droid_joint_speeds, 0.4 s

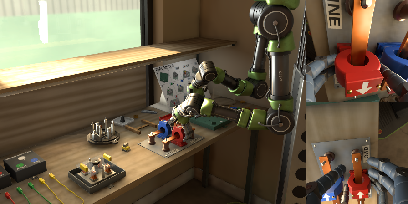R joints -44 -2 121 -37 -102 -117, 389 -1 133, 0 6 -100, -86 51 3, 39, tips 0 -29 146, 12 28 146, -12 28 147. L joints -5 -15 115 37 -57 149, 443 94 60, 9 -31 -95, 83 -49 24, 68, tips 0 43 145, 12 -42 147, -12 -42 147. Torso joints 639. Base. Camera 208 1437 702, 25 -91 -33, -97 -26 -1

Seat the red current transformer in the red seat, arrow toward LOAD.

[0.00, 0.00, 0.00, 0.00, 0.00, 0.00, 0.69, 0.000, 0.000, 0.000, 0.000, 0.000, 0.000, 0.000, 0.000, 0.000, -0.01, 0.00, -0.02, 0.00, 0.02, -0.01, 0.53, 0.000, 0.044, 0.007, 0.000, -0.038, 0.005, 0.000, -0.039, 0.006, 0.000, 0.000, 0.000, 0.000]
